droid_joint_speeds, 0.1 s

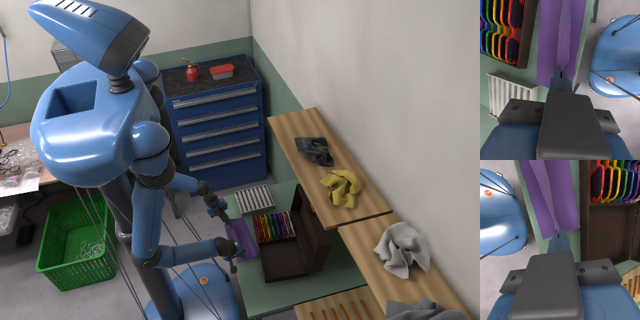R joints -16 -27 93 19 -39 -90, 306 -105 59, 40 32 -86, 91 -1 42, 2. L joints -17 -29 93 23 -37 -92, 286 97 57, 38 -36 -85, -91 0 -41, 2. Torso joints 841. Base. Camera 201 -1064 1463, 12 75 -66, 97 -24 -9

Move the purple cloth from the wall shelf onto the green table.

[-0.20, -0.06, -0.25, -0.04, 0.54, 0.09, 1.00, -0.14, -0.05, -0.26, 0.14, 0.57, -0.13, 0.99, 0.000, 0.000, 0.000, 0.00]
